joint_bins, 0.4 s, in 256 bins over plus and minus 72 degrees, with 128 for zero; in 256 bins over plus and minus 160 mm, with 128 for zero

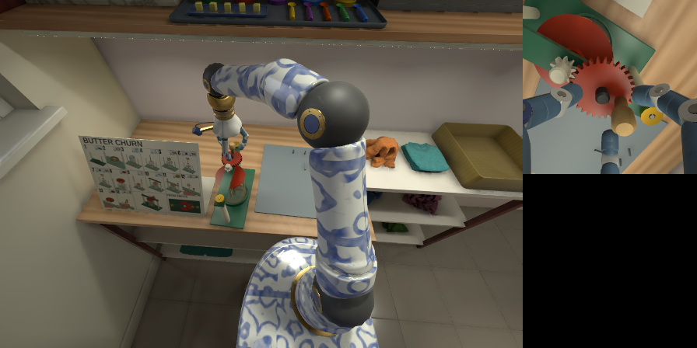R joints -16 31 29 83 -16 70 50, 475 295 227, 1 0 -100, 100 -6 1, 53, tips 0 -37 147, 28 16 147, -29 17 147. Torso joints 522. Base. Camera 12 156 737, 58 4 -81, 7 -100 0

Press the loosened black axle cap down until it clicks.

128 126 128 131 129 127 129 68 128 131 128 124 126 127 132 126 127 128 128 128 128
